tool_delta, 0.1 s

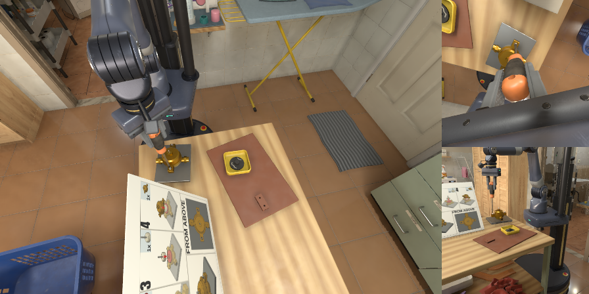R -165 419 294, 0 100 0, -68 0 -73, 31. Base. Camera 1507, 0 84 54, 100 0 0

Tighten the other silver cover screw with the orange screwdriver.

R494497485498502474490 B500500500
